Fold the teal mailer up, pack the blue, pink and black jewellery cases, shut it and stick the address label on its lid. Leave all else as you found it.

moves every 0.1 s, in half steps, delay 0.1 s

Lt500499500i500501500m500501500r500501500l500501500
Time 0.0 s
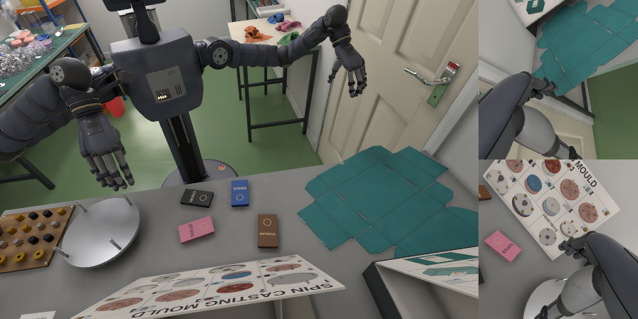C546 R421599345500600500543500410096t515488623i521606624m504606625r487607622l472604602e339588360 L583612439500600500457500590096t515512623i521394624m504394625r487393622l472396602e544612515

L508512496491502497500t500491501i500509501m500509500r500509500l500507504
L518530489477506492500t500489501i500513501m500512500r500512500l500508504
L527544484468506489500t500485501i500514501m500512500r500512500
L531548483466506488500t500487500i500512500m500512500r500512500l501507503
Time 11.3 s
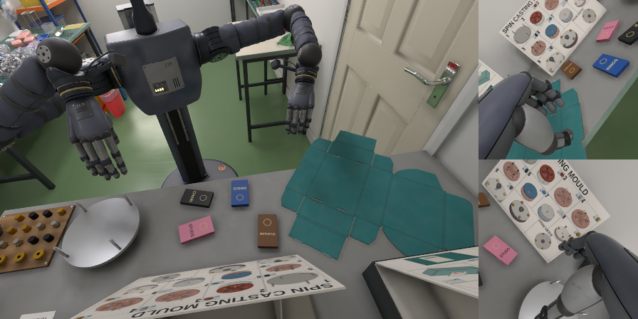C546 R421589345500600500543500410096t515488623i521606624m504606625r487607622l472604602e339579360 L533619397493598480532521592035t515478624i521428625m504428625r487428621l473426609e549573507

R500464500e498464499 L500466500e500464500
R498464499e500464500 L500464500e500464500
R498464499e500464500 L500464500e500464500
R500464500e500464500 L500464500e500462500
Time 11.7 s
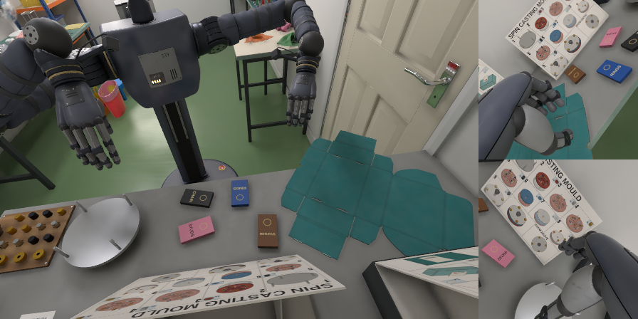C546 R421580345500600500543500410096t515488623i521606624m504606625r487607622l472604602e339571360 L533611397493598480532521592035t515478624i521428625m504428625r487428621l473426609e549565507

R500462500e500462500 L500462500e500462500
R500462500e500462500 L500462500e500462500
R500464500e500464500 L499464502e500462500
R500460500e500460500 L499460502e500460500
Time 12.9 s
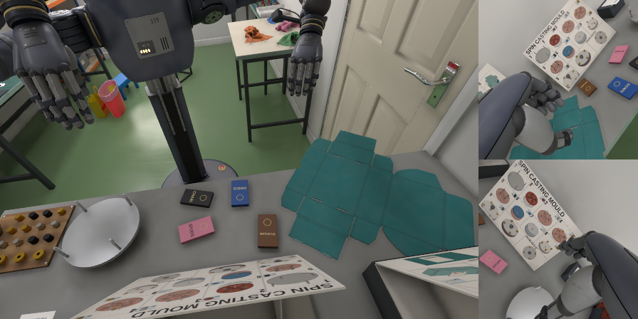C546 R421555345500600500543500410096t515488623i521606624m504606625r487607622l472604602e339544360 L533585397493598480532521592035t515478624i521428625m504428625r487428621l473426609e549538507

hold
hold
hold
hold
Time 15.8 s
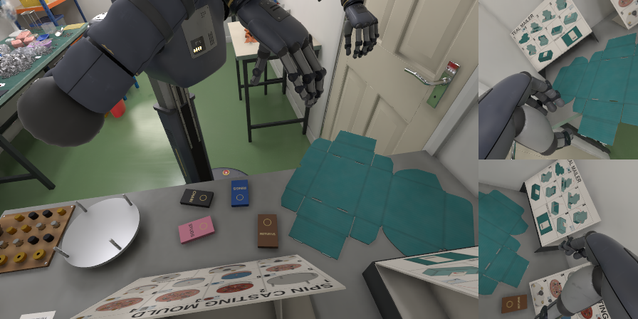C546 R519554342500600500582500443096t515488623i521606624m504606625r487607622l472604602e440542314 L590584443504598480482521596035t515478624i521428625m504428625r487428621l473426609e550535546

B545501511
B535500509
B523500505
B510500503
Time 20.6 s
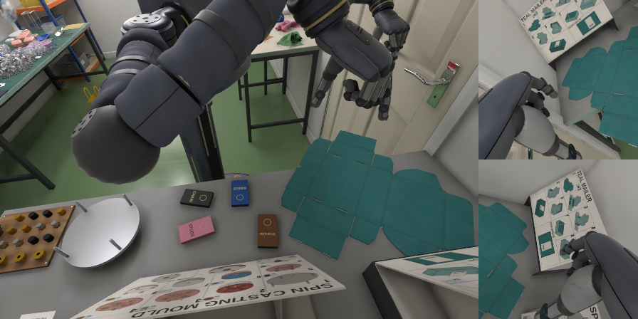C546 R541562331501600500589499455059t515496625i515597626m506543575r490540566l479539560e459546301 L608590436504598481478519596056t515504625i515410624m507456575r490460566l479461560e565535537

R474598477501466494500t500509495i500489489 L477564490506500501500t500492495i501511485
R474598480501466494500t500511489i501486482 L479566493506500501500t500490490i501510488e518486478
R475598481498466494500t500512484i501489486 L481564495506500501500t501488483i501503493e520482474
R477598480498466494500t501510486i501497492 L481562495504502502500t501489486i500501499e522476470
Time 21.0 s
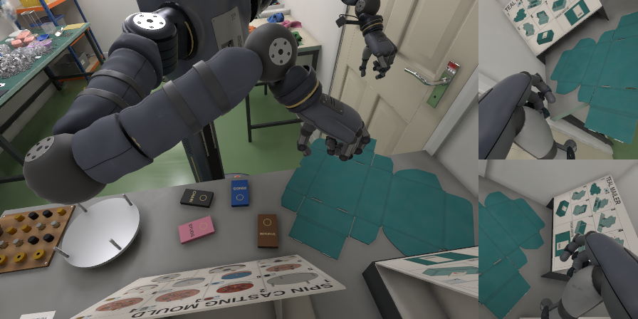C546 R535584326504600500598496480037t516510618i516579612m506543575r490540566l479539560e438554301 L603604434503599486478515596036t515491618i516424608m507456574r490460566l479461560e568533534

R477600477501466494500t500505492i500498498 L481564492504504502500t500496498i501503499m500500499e527480463
R477600477501466494500t500501498m500500499l500500499 L484564490504510499500t499502501i500501500m499500500e531496458
R480596480499466496500t500501499 L484564490503516500500t500498499i501503499e529512465
R485592487499464496500 L487560490503518500500t501491495i501506498m500500498r500499498l500499498e525526470
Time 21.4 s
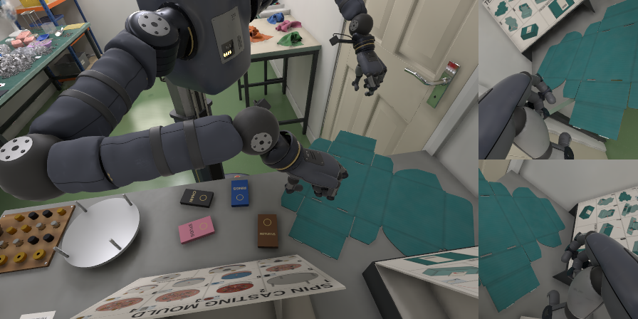C546 R530606321508600501599492507028t516517607i516576607m506543574r490540566l479539560e425556304 L599618432502599489484511598030t516486611i516425607m506457574r490460566l479461560e574530526

R489580493500466497500 L488552491503520500500t501497496i500499500m501500500r500499500l501500500e524516469
R494562499500472497500 L491538492500518500500t500499500i500501500e523500462
R498548501500476497500 L494528492500516500500t500503500i499495502m500500501r500500501l500500501e520486461
R501546504500476500500 L496524495500514500500e520486457
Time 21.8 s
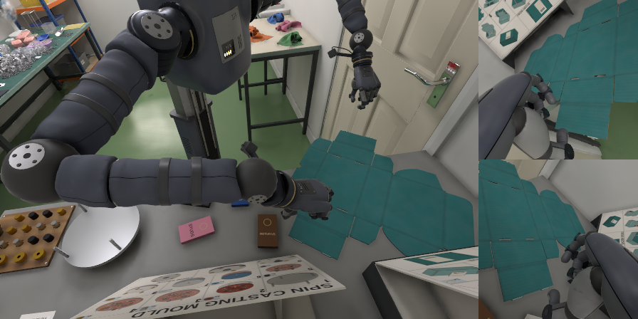C546 R528622320510599503595490530027t516518606i516576607m506543574r490541566l479539559e424559305 L597629430500599490498510599024t516481607i517427607m507457574r490459566l479461559e580533518

R505550509500472500500 L499512498499508498500t500501499e510488474
R507552512500470500500 L500502500499504498500i500499500e503496490
R505532509499480498500 Le500500500
R501510504 L500500500
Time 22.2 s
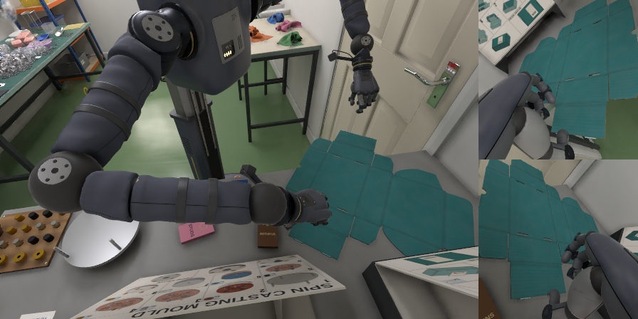C546 R529633322509599506587489548027t516518606i516576607m506543574r490541566l479539559e429565305 L597631430500599490503510599027t516482607i516424608m506457574r490459566l478461560e582530512

hold
hold
R502512503500492500500
R504524505500486500500
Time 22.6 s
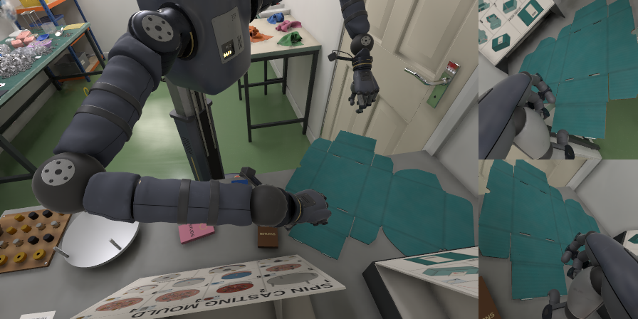C546 R529634323510599505586489550027t516518606i516576607m506543574r490541566l479539559e430566305 L596631430500599490503510599027t516482607i516424608m506457574r490459566l478461560e583531512

R504518505500490500500 L500500500
hold
hold
hold
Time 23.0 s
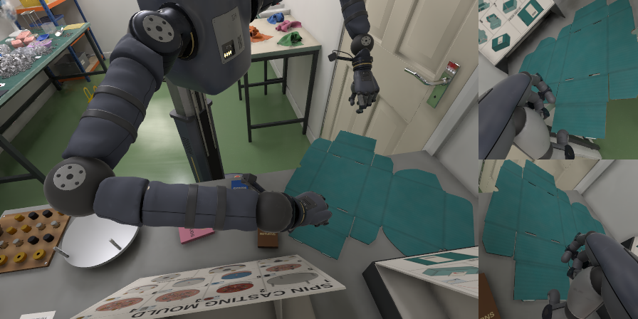C546 R530637324509599506583489555027t516518606i516576607m506543574r490541566l479539559e432569305 L597631430500599490503510599027t516482607i516424608m506457574r490459566l478461560e583531512

hold
R500506500500496500500 L500500500502502499500
R501512502500492500500
R501510502
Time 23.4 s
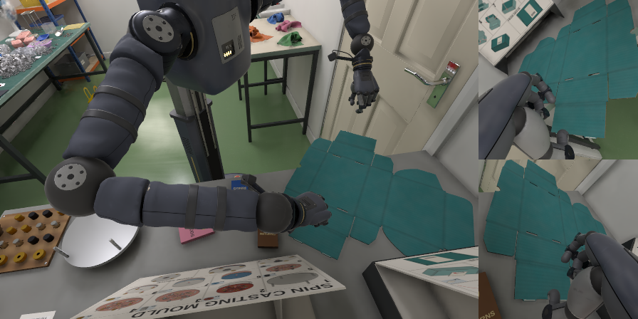C546 R530638324509599506581489557027t516518606i516576607m506543574r490541566l479539559e432569305 L597631430500600490504510599027t516482607i516424608m506457574r490459566l478461560e583530512

hold
L498500501
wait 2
R501502502500498500500
R501506502500496500500
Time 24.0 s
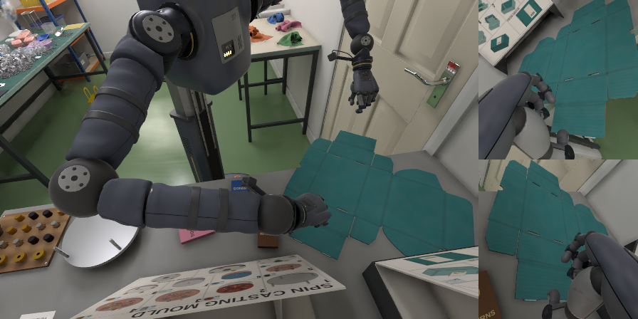C546 R530638324509599506581489558027t516518606i516576607m506543574r490541566l479539559e433570305 L596631430500600490504510599027t516482607i516424608m506457574r490459566l478461560e583530512

hold
hold
hold
hold
L504498505
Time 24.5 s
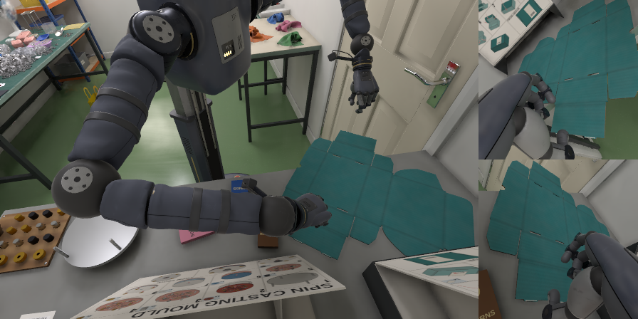C546 R530639324509599506580489560027t516518606i516576607m506543574r490541566l479539559e433570305 L596631430500600490504510599027t516482607i516424608m506457574r490459566l478461560e583530512

L512492516499500498500
L519484528
L525478539499498496500
L527474547498498494500e471502551
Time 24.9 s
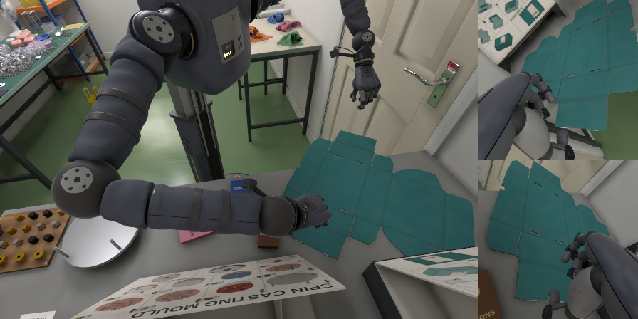C546 R530639324509599506580489560027t516518606i516576607m506543574r490541566l479539559e433570305 L600629434501599490504510599027t516482607i516424608m506457574r490459566l478461560e581530515

L526474556498498494500e462510562
L528476565498496494500e456514564
L523478568e452522565
L516484569499498498500e446536567
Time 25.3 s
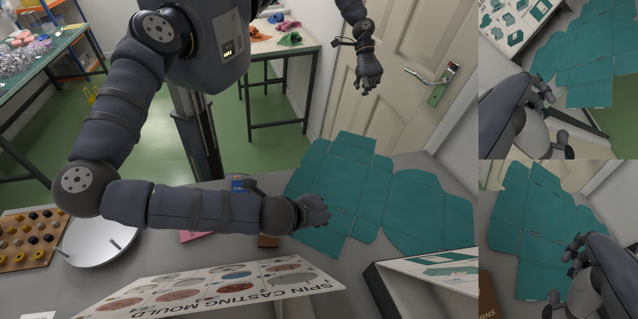C546 R530639324509599506580489560027t516518606i516576607m506543574r490541566l479539559e433570305 L606623447506599488502512599027t516482607i516424608m506457574r490459566l478461560e573531528

L509494569499498498500
L501506563500498500500
L493516549498498501500e444576546
L487526535498500504500e444592536
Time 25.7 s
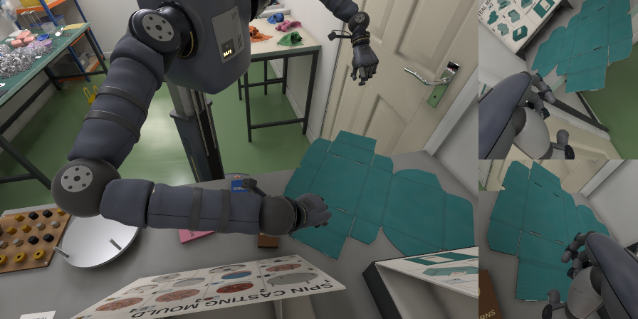C546 R530639324509599506580489560027t516518606i516576607m506543574r490541566l479539559e434570306 L607623461507599486501514599027t516482607i516424608m506457574r490459566l478461560e560541542

Re503494498 L480536520499502506500e454600519
L479540499499504506500e464606500
L478544479501506507500e473608485
L478544462501506507500e484606470
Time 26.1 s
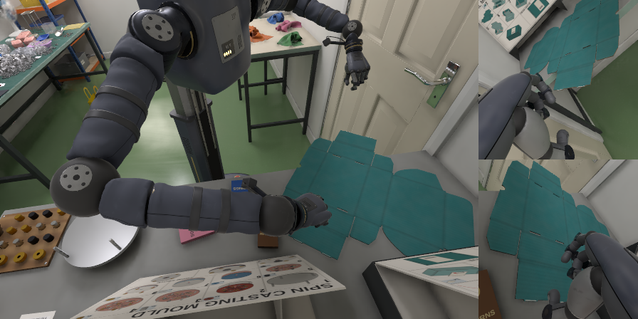C546 R530639324509599506580489560027t516518606i516576607m506543574r490541566l479539559e434569305 L603631464503599485502515599027t516482607i516424608m506457574r490459566l478461560e550564547

L480538445499508506500e491600456
R500500500 L481532434501510504500e500594444
L483524427502512503500e506584437
L486516424503512500500e511572433
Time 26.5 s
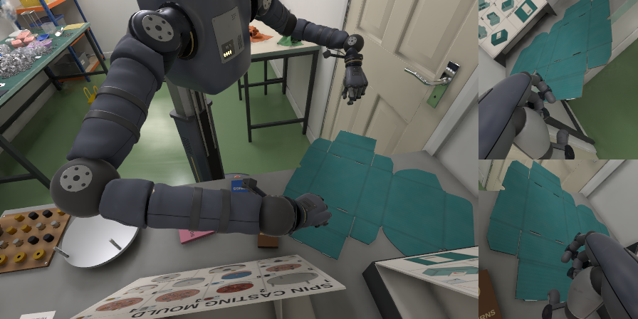C546 R530639324509599506580489560027t516518606i516576607m506543574r490541566l479539559e434570305 L598639451498599486509515599027t516482607i516424608m506457574r490459566l478461560e548586537

L489510425503510500500e514558433
L490504429503510498500e514548436
L492498438503510498500e513536442
L493494449502508499500e513526452
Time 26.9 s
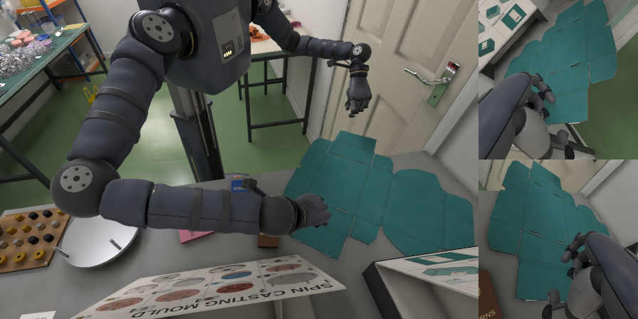C546 R530639324509599506580489560027t516518606i516576607m506543574r490541566l479539559e434570305 L596641435497599488517512598027t516482607i516424608m506457574r490459566l478461560e551600522

L498494461502504499500e509518463
L497496474502502499500e504512476
L499498488
hold
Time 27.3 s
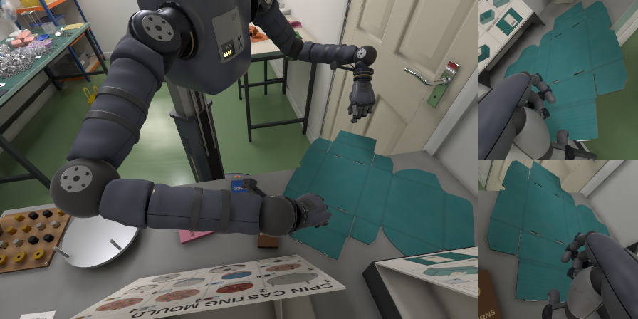C546 R530639324509599506580489560027t516518606i516576607m506543574r490541566l479539559e434570305 L595640428497599490520510597027t516482607i516424608m506457574r490459566l478461560e553604514

hold
R500524500 L500522503
R499548498500498500500 L501546504
R498556497 L502554503
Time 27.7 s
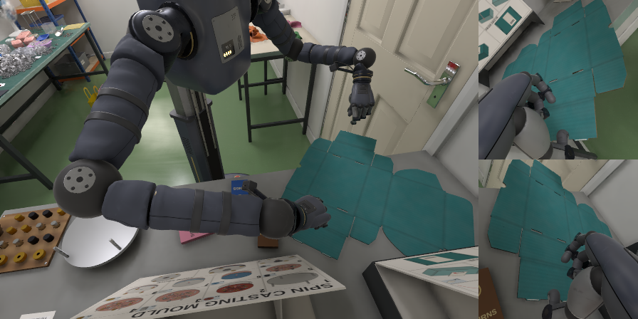C546 R530643324509599506579489560027t516518606i516576607m506543574r490541566l479539559e434571305 L595643428497599490520511597027t516482607i516424608m506457574r490459566l478461560e552605513

R499552498500498500500 L502552503
R499548498 L501548504
R499542498 L501540502
R500532500 L501528502
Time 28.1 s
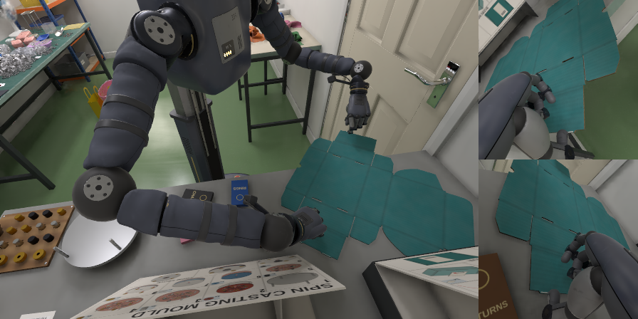C546 R530654323508599507579489561027t516518606i516576607m506543574r490541566l479539559e437577307 L596655429497599490520511597027t516482607i516424608m506457574r490459566l478461560e550608512

R500522500 L500520500
R500518500 L499518498
R501516502 L499516498
R500510503 L500510500
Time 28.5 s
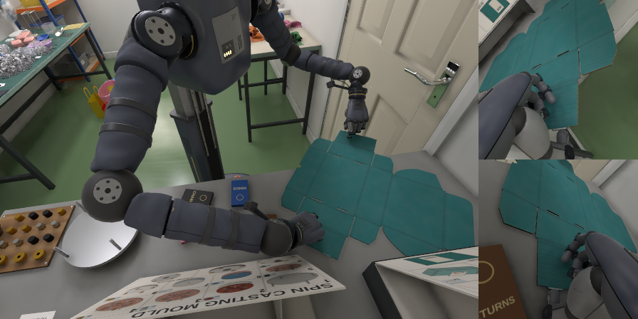C546 R530659323509599507579489561027t516518606i516576607m506543574r490541566l479539559e438580308 L596659428497599490520511597027t516482607i516424608m506457574r490459566l478461560e549609511

hold
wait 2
R499504498 L500502500
L500504500
R500504500
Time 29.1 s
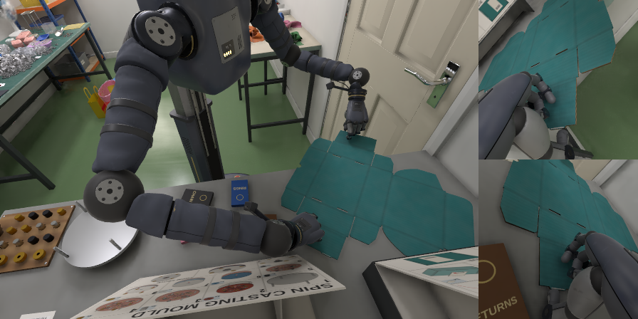C546 R530660324509599506579489561027t516518606i516576607m506543574r490541566l479539559e438580309 L596660428497599490520511597027t516482607i516424608m506457574r490459566l478461560e549609510

hold
Rt500500501
hold
Rt499499501
R502504503 L499502496
R508504507500498500500 L499502488
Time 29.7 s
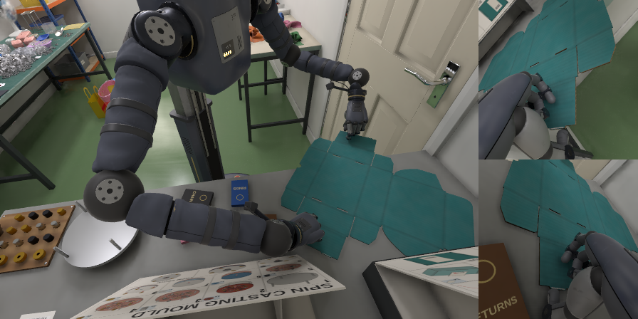C546 R530660324508599506579490561027t517518606i516576607m506543574r490541566l479539559e438580309 L596661428497599490520511597027t516482607i516424608m506457574r490459566l478461560e549609510

R510504510 L497500487
R509502508 L497496490
R509498508t500501500 L497490492
R508490507 L497486492
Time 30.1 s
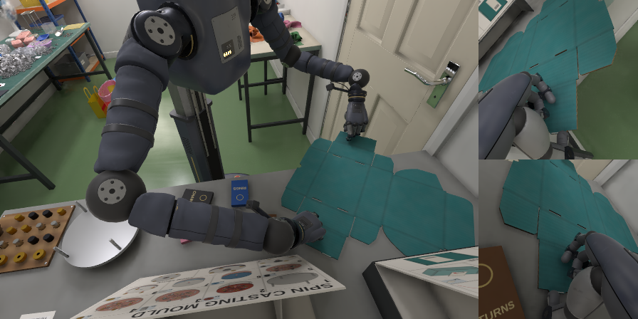C546 R531660324508600505579490561029t516516607i516576607m506543574r490541566l479539559e439581309 L595661427498599490520510597028t516484607i516424608m506457574r490459566l478461560e549610509

R506484508t501503499 L497482492t501497499
R505480509 L495478494
R506478511t502504498 L492478493t502496498
R507478512 L493480491
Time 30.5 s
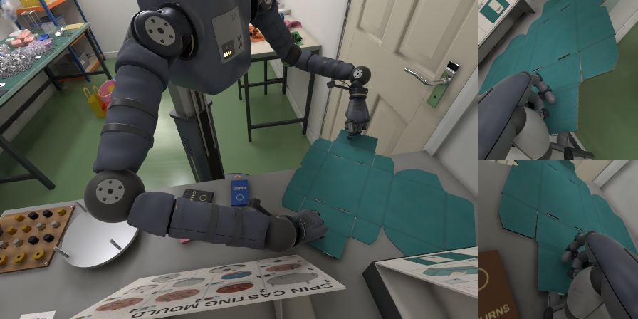C546 R532658325508600506578490561030t515515608i516576607m506543574r490541566l479539559e439579308 L595657426498599490520510597029t515484608i516424608m506457574r490459566l478461560e549609510

R506486511t502505497e503490495 L494488492t503495497
Rt503505497 L494494492
Rt503505497
hold
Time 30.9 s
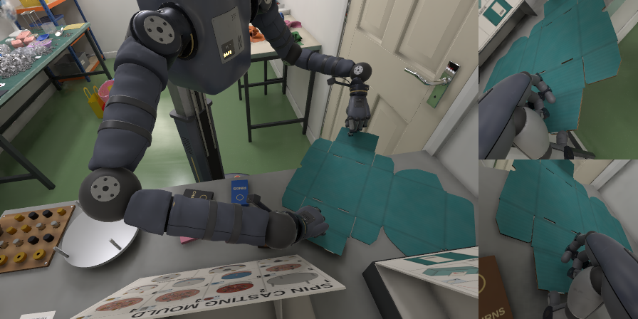C546 R532655325508600505578490561028t515517607i516576607m506543574r490541566l479539559e439577307 L595654426498600490520510597028t515483607i516424608m506457574r490459566l478461560e550608510

Rt503505497 L494502492t502496498
hold
R507496512 L493500491
R511488517 L490490487t502497498
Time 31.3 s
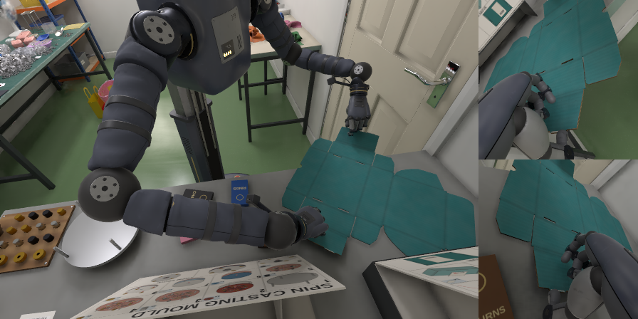C546 R531655325508600505578490562027t516518606i516576607m506543574r490541566l479539559e439577307 L595654426498600490520510597027t516482606i516424608m506457574r490459566l478461560e550608510

R513480520 L488480484
R514478525t502503498 L488478481
R513480523 L488480481
R514480522t501501499 L488482481500500500500
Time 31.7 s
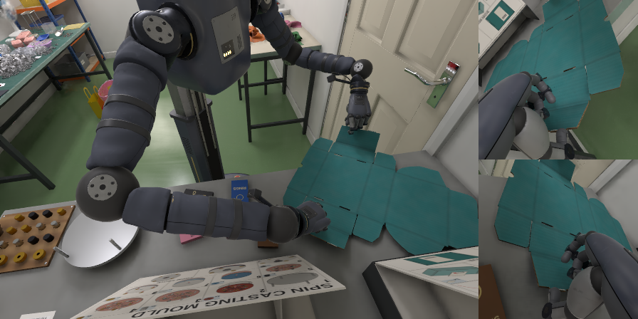C546 R533651327508599506578490562025t517520605i516576607m506543574r490541566l479539559e439576307 L594650424498599490521510597025t517480605i516424608m506457574r490459566l478461560e551608510

R513480520t501500500 L488484481t501500500
R514482522t500499500 L487484480t501501500
R512484519t499497501 L488484481t499503501
R512486521t498497501 L488486481t498503501
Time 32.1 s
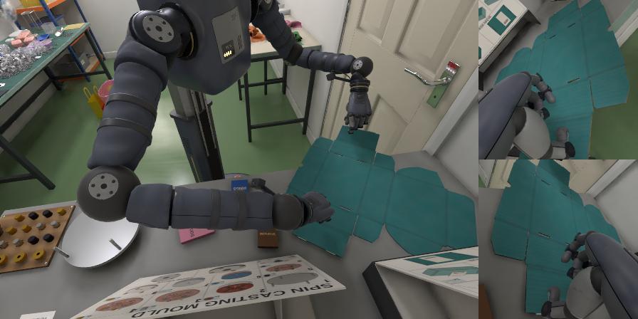C546 R536647331508599506578490561024t518521605i516576607m506543574r490541566l479539559e440575306 L591646420498599490521510597024t518479605i516424608m506457574r490459566l478461560e552608509

R513488520 L487488480t498502501
R513490520t499499501 L487490480
R511488514 L495488484
R504480492 L512480499499500498500
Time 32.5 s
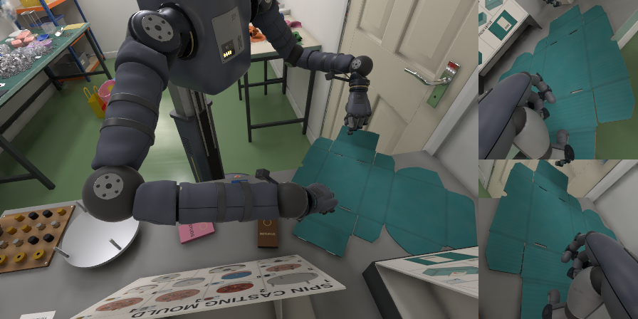C546 R538644336508599506578490561027t516518606i516576607m506543574r490541566l479539559e442575306 L588644416498599490521510597027t516482606i516424608m506457574r490459566l478461560e552609507

R506472472499496498500 L530474502498500497500
R535474470495492494500 L544476478495498494500
R567484475495490491500 L555484450494498492500
R583498473495492494500e573514506 L563498438495498494500
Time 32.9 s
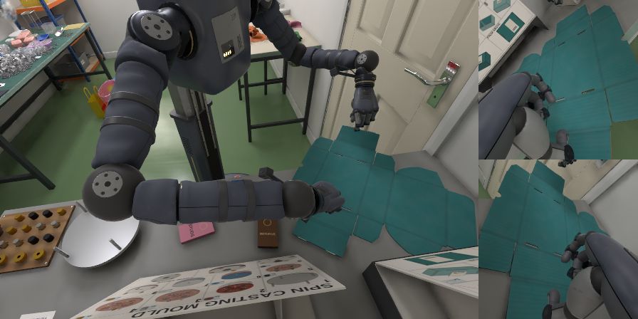C546 R542639332511599505576489564027t516518607i516576607m506543574r490541566l479539559e445575306 L594639414501599488520511597027t516482606i516424608m506457574r490459566l478461560e556608504

R588508467496496495500 L569510436496498495500
R587514465496500495500 L571514435496500495500
R581522467 L569520439498500494500
R576532471498500497500 L562530444
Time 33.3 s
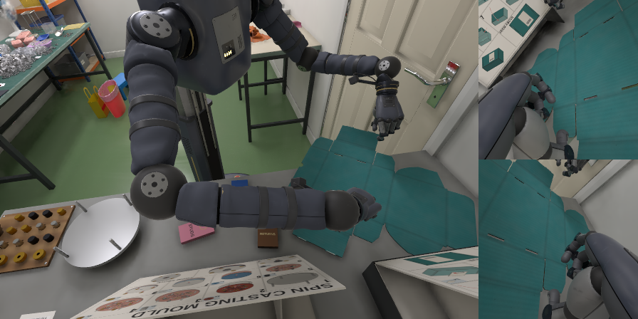C546 R561640325514599503573488567027t516518607i516576607m506543574r490541566l479539559e462579308 L609640399504599485520514597027t516482606i516424608m506457574r490459566l478461560e563606487

R564544475498500497500 L551544452
R539562488498500497500 L529564469498500497500
R516564498 L509566488
R501538502 L499538498
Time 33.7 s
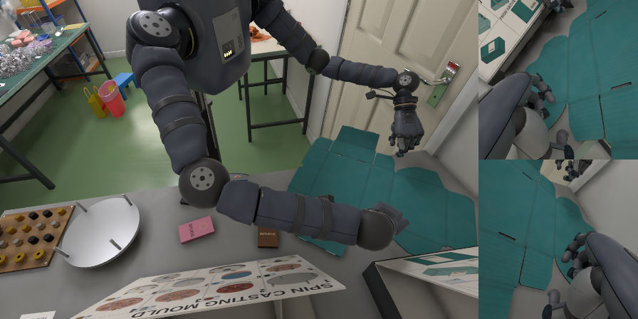C546 R575650320516599502573487567027t516518607i516576607m506543574r490541566l479539559e478585316 L620650389506599484520514597027t516482606i516424608m506457574r490459566l478461560e567603472

L498510501
hold
hold
L509508505500498500500
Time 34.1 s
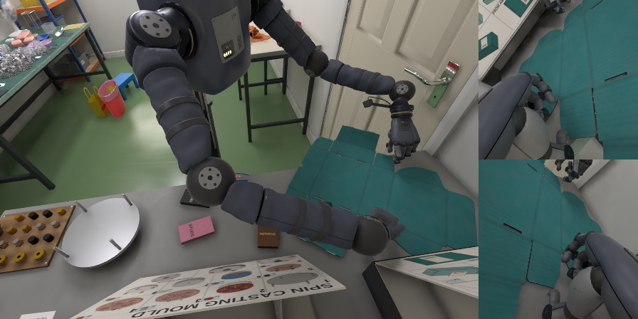C546 R575655320517599502573487567027t516518607i516576607m506543574r490541566l479539559e479587319 L620655388507598484520515597027t516482606i516424608m506457574r490459566l478461560e566603470

L514516512
L509520508
L503520500
L498514494
